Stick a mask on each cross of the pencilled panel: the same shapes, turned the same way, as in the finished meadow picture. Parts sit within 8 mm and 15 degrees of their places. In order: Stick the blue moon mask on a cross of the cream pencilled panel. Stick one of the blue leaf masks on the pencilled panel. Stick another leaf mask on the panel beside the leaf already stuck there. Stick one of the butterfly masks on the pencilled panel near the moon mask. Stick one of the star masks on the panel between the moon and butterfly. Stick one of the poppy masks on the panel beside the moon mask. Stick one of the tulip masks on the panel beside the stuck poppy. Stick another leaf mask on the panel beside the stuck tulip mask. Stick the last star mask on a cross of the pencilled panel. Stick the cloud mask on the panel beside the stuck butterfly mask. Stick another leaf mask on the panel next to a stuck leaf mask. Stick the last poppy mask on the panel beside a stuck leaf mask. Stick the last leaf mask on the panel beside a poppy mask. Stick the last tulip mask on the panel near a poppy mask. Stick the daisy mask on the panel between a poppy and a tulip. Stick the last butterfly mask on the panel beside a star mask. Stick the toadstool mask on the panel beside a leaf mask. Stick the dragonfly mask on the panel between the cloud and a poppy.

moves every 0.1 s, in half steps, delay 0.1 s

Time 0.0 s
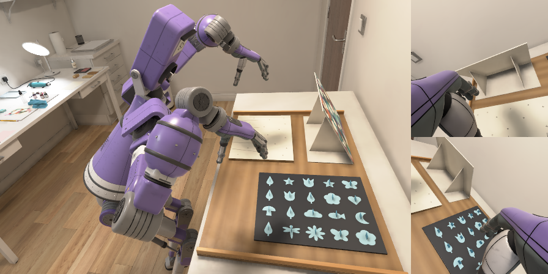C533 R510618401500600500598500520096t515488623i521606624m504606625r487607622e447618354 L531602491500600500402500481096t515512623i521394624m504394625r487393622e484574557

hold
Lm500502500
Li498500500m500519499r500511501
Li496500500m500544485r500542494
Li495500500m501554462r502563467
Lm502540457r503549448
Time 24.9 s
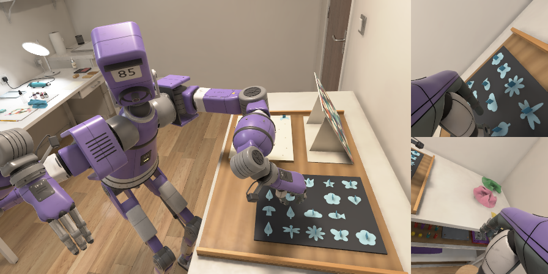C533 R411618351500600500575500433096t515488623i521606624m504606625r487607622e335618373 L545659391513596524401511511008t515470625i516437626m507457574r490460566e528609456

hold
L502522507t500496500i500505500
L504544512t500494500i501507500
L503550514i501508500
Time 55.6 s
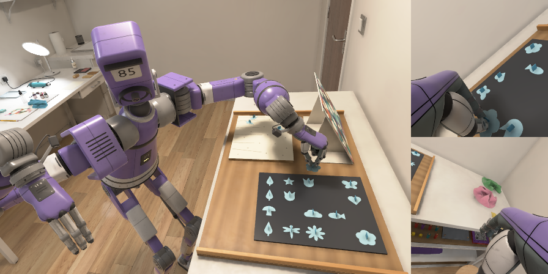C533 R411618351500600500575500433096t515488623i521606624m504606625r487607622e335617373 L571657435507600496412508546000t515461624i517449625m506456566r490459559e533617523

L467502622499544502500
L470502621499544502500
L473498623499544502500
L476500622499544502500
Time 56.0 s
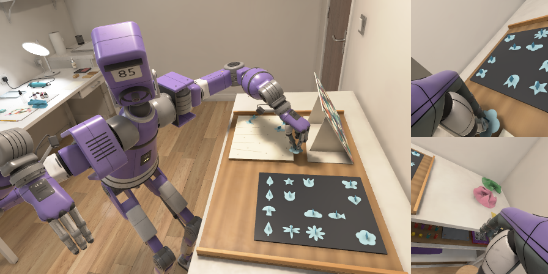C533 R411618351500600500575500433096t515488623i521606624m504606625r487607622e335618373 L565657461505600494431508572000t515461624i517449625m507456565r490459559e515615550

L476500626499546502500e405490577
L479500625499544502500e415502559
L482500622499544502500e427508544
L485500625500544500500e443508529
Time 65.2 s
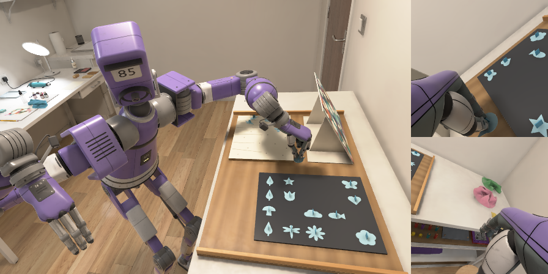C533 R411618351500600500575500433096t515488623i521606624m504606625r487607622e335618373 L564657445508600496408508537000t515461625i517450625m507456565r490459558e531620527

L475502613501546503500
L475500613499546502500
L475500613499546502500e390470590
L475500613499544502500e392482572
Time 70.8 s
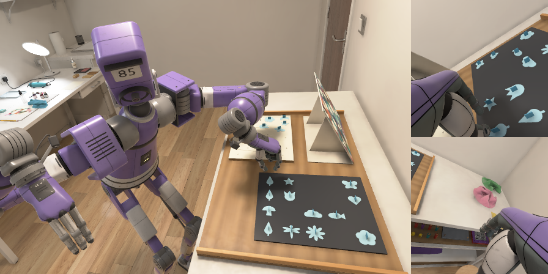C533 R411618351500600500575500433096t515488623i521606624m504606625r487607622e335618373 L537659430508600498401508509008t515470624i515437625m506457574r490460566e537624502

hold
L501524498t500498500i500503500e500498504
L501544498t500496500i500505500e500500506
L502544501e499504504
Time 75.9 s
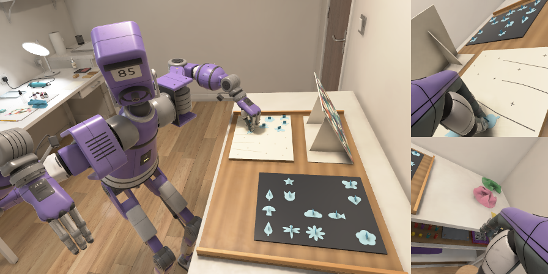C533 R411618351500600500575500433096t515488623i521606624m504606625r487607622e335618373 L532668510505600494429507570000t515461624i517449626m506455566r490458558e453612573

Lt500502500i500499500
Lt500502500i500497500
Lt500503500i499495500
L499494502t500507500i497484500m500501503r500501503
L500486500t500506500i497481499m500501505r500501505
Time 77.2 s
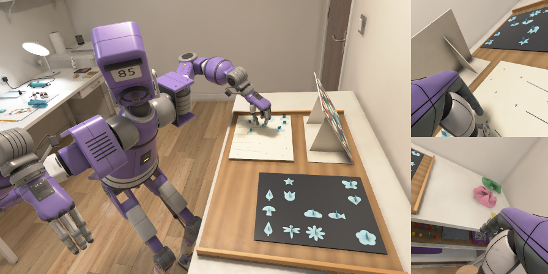C533 R411618351500600500575500433096t515488623i521606624m504606625r487607622e335618373 L543657499505600495418507556007t515469625i515437625m506456574r490460566e472607571

L541500385501470498500
L528498384501472498500
L519500381501474498500
L514500381499476497500
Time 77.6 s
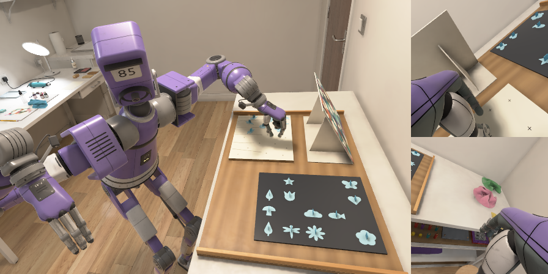C533 R411618351500600499575500433096t515488623i521606624m504606625r487607622e335618373 L552657475506600497407506537007t515469625i515437625m506456574r490460566e505612559

L509500379499476497500
L504502381501478498500e593526361
L497504381500480500500e574520355
L494504384501484498500e554516358
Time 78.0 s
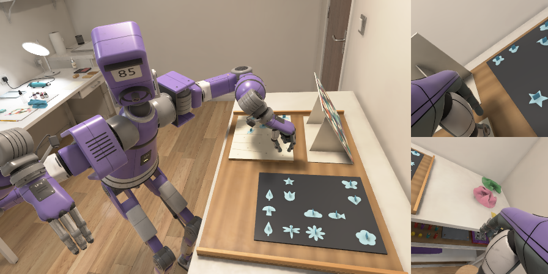C533 R411618351500600499575500433096t515488623i521606624m504606625r487607622e335618373 L554657446507600498402507518007t515469625i515437625m506456574r490460566e533619523

L492508405501486498500e533514382
L492508426500490500500e518510410
L496506460
hold
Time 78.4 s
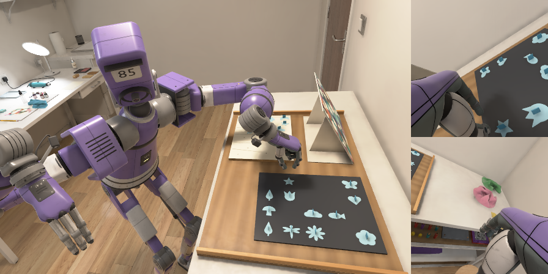C533 R411618351500600500575500433096t515488623i521606624m504606625r487607622e335618373 L553658429507600499401507509007t515469625i515437625m506456574r490460566e537621506

L499502502500500500500
L499500502
L500504500t500497500i500502500
L500524500t500495500i500504500
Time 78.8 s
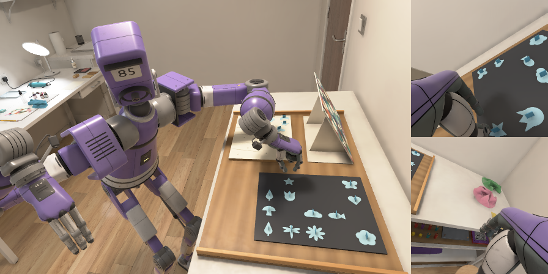C533 R411618351500600500575500433096t515488623i521606624m504606625r487607622e335618373 L553659427507600499401507508007t515469625i515437625m506456574r490460566e537622504

L499544502t500495500i500505500
L499546502t500495500i500505500
L500536500t500495500i500505500
L500522500t500495500i501505500
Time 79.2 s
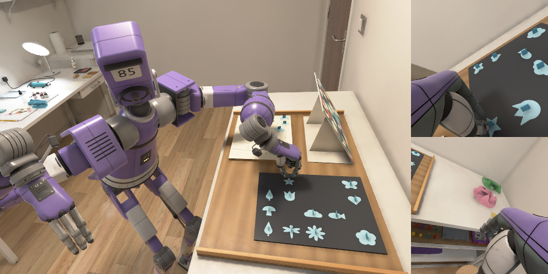C533 R411618351500600500575500433096t515488623i521606624m504606625r487607622e335618373 L553666427507600499401507508000t515464625i516442626m506456574r490460566e537625504

L500512500t500498500i501505500
Lt501497499i501503499
Lt501494497i501505497m500500497r500500498
Lt501494498i500503498r500500497
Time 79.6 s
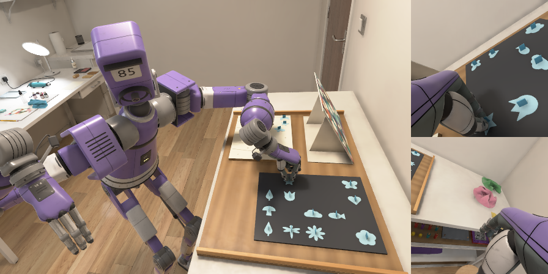C533 R411618351500600500575500433096t515488623i521606624m504606625r487607622e335618373 L553669427507600499401507508000t515461625i517447626m506456574r490460566e537626505

Lt500494498i500505498m500500497r500500497
Li501506499m500500497r500500497
Lm500500497r500500497
Li501507498m500500497
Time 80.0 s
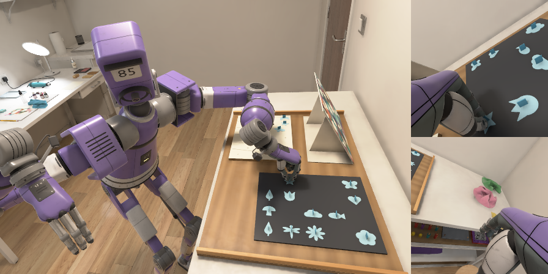C533 R411618351500600500575500433096t515488623i521606624m504606625r487607622e335618373 L553669427507600499401507508000t515459624i516447625m506456570r490460562e537626505

Lt501494499m500500497r500499498
L500494500
L499484502t501493498r500499499
L497470518499506497500m500500499r500499499
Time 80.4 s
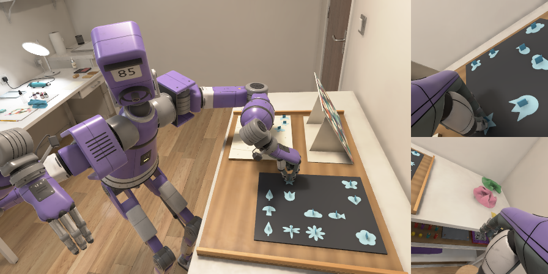C533 R411618351500600500575500433096t515488623i521606624m504606625r487607622e335618373 L553668427507600499401507508000t514460625i517448625m506456566r490459559e537626505

L495458541498516499500
L494454571499528502500
L494454597502540501500
L499472607500548500500
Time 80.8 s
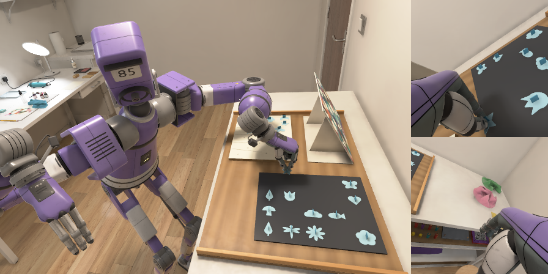C533 R411618351500600500575500433096t515488623i521606624m504606625r487607622e335618373 L552661435507600497402508520000t514459624i516448625m506456566r490458559e535622517

L504490605499552502500
L511498597499554502500
L519500587499554502500
L531502574499552502500e429486565
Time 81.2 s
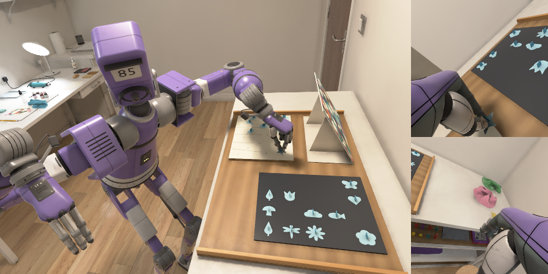C533 R411618351500600500575500433096t515488623i521606624m504606625r487607622e335618373 L553657458506600495417508555000t515459624i516448625m506456566r490458558e517615548

L540502563500552500500e454494536
L538500545498544499500
L530498529500534500500
L516498513500518500500
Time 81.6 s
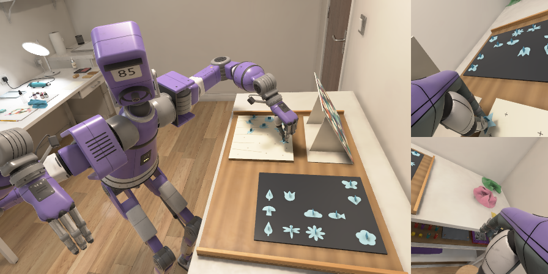C533 R411618351500600500575500433096t515488623i521606624m504606625r487607622e335618373 L561657472503600493444508582000t515459624i516448625m506456566r490458558e506612558

hold
hold
hold
L500524500500496500500
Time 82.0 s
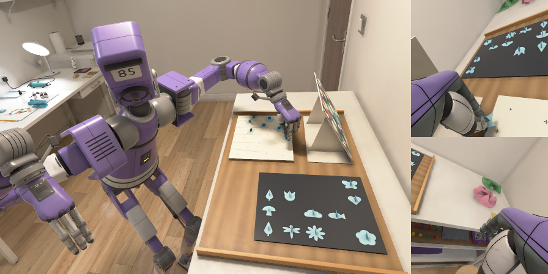C533 R411618351500600500575500433096t515488623i521606624m504606625r487607622e335618373 L562657473503600493448508585000t515459624i516448625m506456566r490458558e506612558

L500548500500490500500
L499548502
L499536502
L500524500
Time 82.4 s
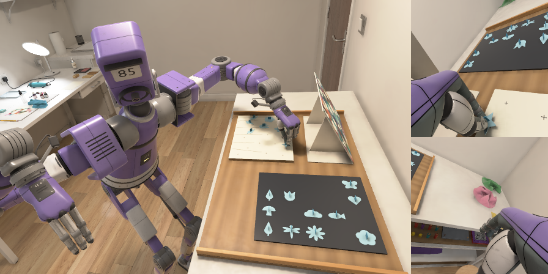C533 R411618351500600500575500433096t515488623i521606624m504606625r487607622e335618373 L562665473503600493444508583000t515459624i516448625m506456566r490458558e506612558

L500516500
L500510500
hold
hold
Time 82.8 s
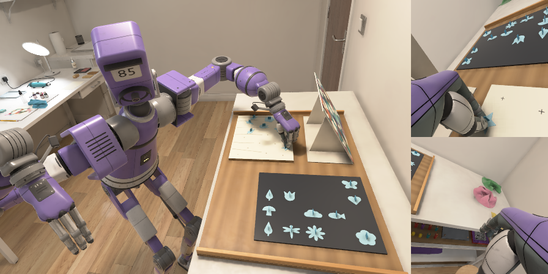C533 R410618351500600500575500433096t515488623i521606624m504606625r487607622e335618373 L562668473504600493444508583000t514459624i516448625m506456566r490458558e506612558

hold
L502502501t501497499i501503499
L502500501t500499500i500499500
Lt500501500
Lt500502500i500498500
Lt500502500i500498500
L500500500t500503500i499497500
L500494500t500509500i499492500m500500502r500501503
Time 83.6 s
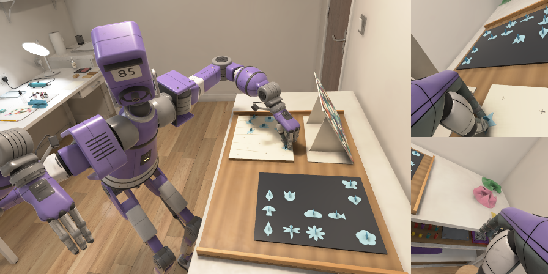C533 R411618351500600500575500433096t515488623i521606624m504606625r487607622e335618373 L562668473503600493444508583000t515462624i517446625m506456566r490458558e506612558

L498486499t500510500m500502504r500501505
L498470499t500505500m500502504r500501505
L499460497500498500500m500501504r500501504
L492460476500492500500
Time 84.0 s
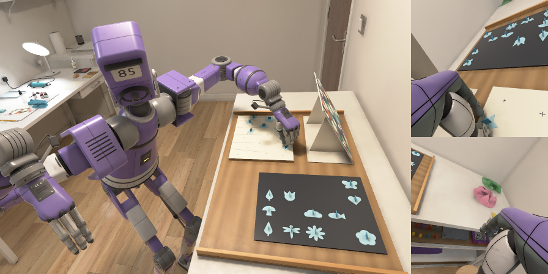C533 R411618351500600500575500433096t515488623i521606624m504606625r487607622e335618373 L562664473503600493444508583007t514470624i516438625m506458569r490459563e506612558

L484468447500484500500m500500502
L476480409502474501500m500499502r500500501
L473490384502464501500
L478496371501460498500
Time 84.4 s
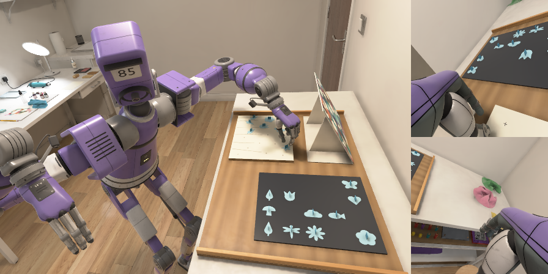C533 R411618351500600499575500433096t515488623i521606624m504606625r487607622e335618373 L559658462504600494435507576007t515470624i516437626m506458572r490460565e512613553

L483498369499458497500m500499501e595530368
L490498372498460499500e582520352
L496498367500460500500e570516334
L504502370501460498500e548514330
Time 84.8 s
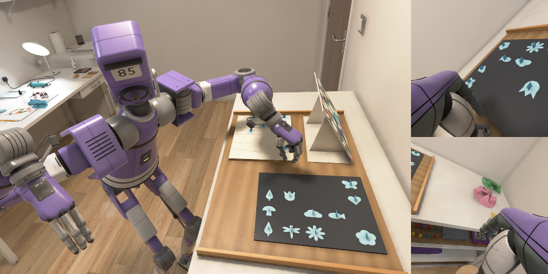C533 R411618351500600499575500433096t515488623i521606624m504606625r487607622e335618373 L555657431506600495414507550008t515470624i516437626m507456574r490460566e535620517

L510502371501460498500e526512330
L519502370500460500500e508502333
L524504374500462500500
L523508397499470497500
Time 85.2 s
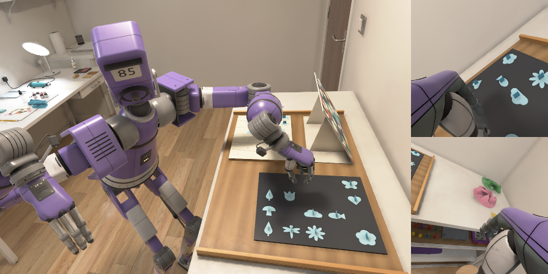C533 R411618351500600499575500433096t515488623i521606624m504606625r487607622e335618373 L557657407507600497404507526008t515470624i516437626m507456574r490460566e538621490

L520510426499478497500
L513508462498488499500
hold
hold
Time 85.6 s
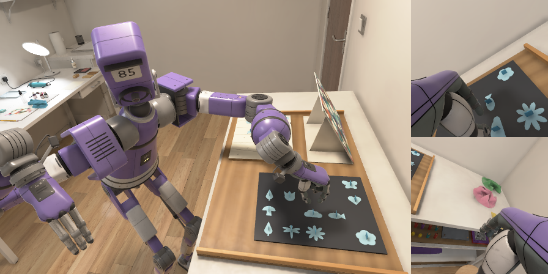C533 R411618351500600499575500433096t515488623i521606624m504606625r487607622e335618373 L561659390507600498401508509008t515470624i516437626m507456574r490460566e534621469

hold
hold
hold
L502500501
L504500500
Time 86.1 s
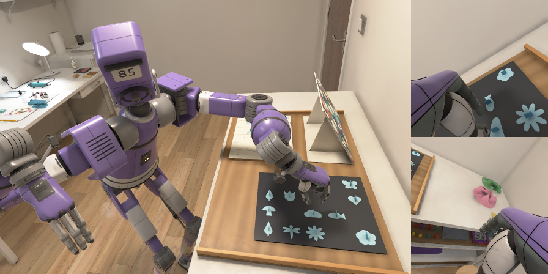C533 R411618351500600500575500433096t515488623i521606624m504606625r487607622e335618373 L561659390508600498401508509008t515470624i516437626m507456574r490460566e534622469

hold
L500500500
hold
hold
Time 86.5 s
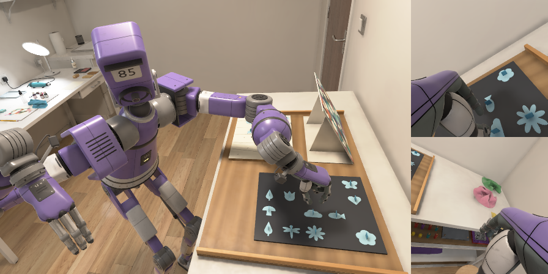C533 R411618351500600500575500433096t515488623i521606624m504606625r487607622e335618373 L561659390508600498401508509008t515470624i516437626m507456574r490460566e534621469

L500524500t500494500i500505500
L500546500
L501548503t500494500i500506500
L502536501t501495500i501506500
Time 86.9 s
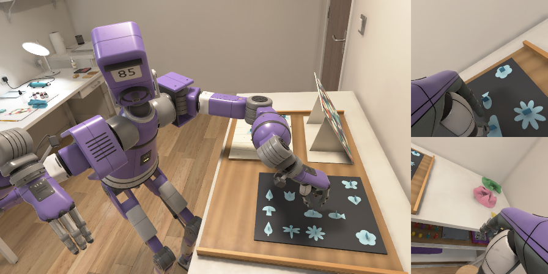C533 R411618351500600500575500433096t515488623i521606624m504606625r487607622e335618373 L561665390507600498401508509001t515465625i516442626m507456574r490460566e533625469

L500522500t501495500i501506500
L498512499t500499500
L500506500t501495498i501504498m500500499r500500499
Lt501494497i501504497m500500497r500500497e501492498
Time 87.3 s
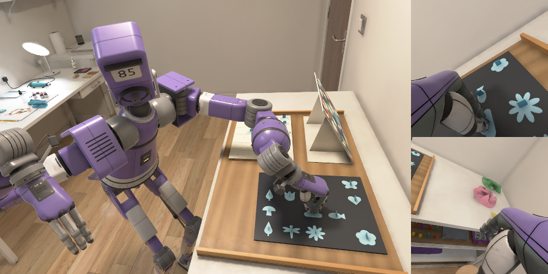C533 R411618351500600500575500433096t515488623i521606624m504606625r487607622e335618373 L561669390508600498401508509000t515462625i517448626m507456574r490460566e533627469

Lt501492498i501505498
L502498501500498500500m500500497r500500497
Lt500495499m500500497r500500497
Li500507498m500500497
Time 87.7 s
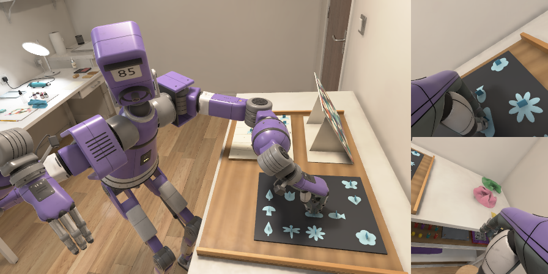C533 R411618351500600500575500433096t515488623i521606624m504606625r487607622e335618373 L562669390508600498401508509000t515460624i517448625m507456570r490460562e533626469

Lm500500497r500499498
Li501507498m500500497r500499498
L500494500t501494498
L499484502500502500500r500499499
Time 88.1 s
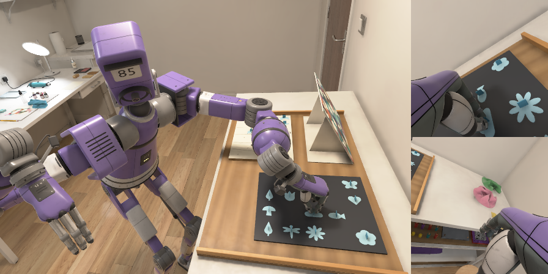C533 R411618351500600500575500433096t515488623i521606624m504606625r487607622e335618373 L562669390508600498401508508000t515460624i517448626m507456566r490459559e533626469

L499468514500508500500t501493498
L497454535500516500500
L493450566500530500500
L491456595500542500500
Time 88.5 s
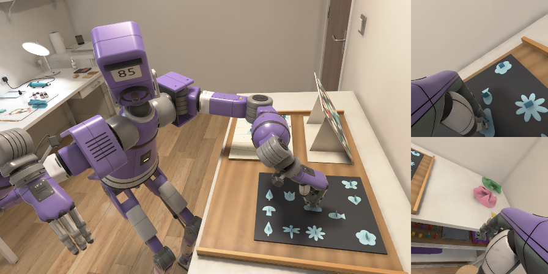C533 R411618351500600500575500433096t515488623i521606624m504606625r487607622e335618373 L561663394508600498401508514000t515460624i517449626m507456566r490458559e535623474

L492476613502548501500
L493492622501554503500e492486667
L496500621499554502500
L497500621499554502500
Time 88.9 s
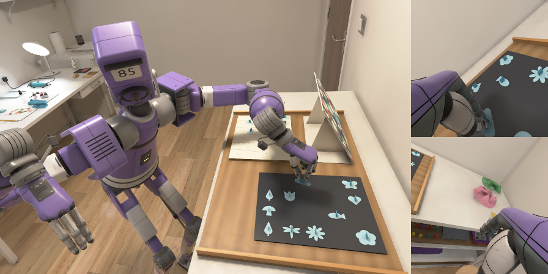C533 R411618351500600500575500433096t515488623i521606624m504606625r487607622e335618373 L560657416507600496412508547000t515460624i517448626m507456566r490458559e537621505

L500500620501554503500
L504500622501556503500
L506500623499556502500
L508500621499554502500
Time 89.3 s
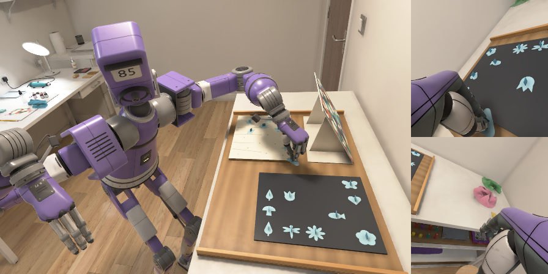C533 R411618351500600500575500433096t515488623i521606624m504606625r487607622e335618373 L560657446504600494442507581000t515460624i517448626m507456566r490458559e521616543

L512500623499554502500
L515498620499554502500
L519500621499554502500
L519500615499552502500
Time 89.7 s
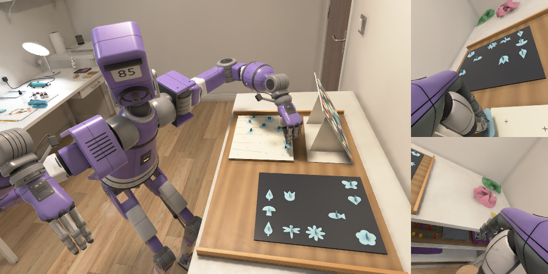C533 R411618351500600500575500433096t515488623i521606624m504606625r487607622e335618373 L562657469502600493474507596000t515460624i517448626m507456566r490458559e511613554

L517500599499546502500
L515500572500534500500
L508500540500520500500
hold
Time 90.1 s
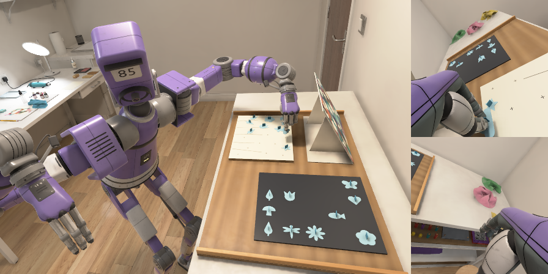C533 R411618351500600500575500433096t515488623i521606624m504606625r487607622e335618373 L565657489499600492506508600000t515460624i517448626m507456566r490458559e509612556

hold
hold
L502526501502496501500
L501550503
